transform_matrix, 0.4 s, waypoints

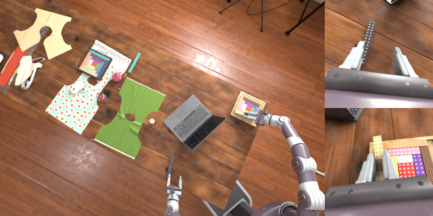R 630 -429 916, 69 41 -60, 51 -86 0, 20. L 608 223 924, 53 -56 -63, -72 -69 1, 62. Base. Camera 866 115 2226, 12 -9 -99, -61 -79 -1
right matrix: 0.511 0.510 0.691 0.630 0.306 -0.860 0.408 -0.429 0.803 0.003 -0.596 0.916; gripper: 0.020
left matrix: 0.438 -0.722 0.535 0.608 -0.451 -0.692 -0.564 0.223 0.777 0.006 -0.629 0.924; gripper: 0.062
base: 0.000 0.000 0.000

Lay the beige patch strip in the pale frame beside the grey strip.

right matrix: 0.512 0.510 0.691 0.630 0.305 -0.860 0.409 -0.430 0.803 0.002 -0.596 0.916; gripper: 0.000
left matrix: 0.438 -0.722 0.535 0.608 -0.452 -0.692 -0.563 0.222 0.777 0.004 -0.630 0.924
base: 0.008 0.050 -0.058
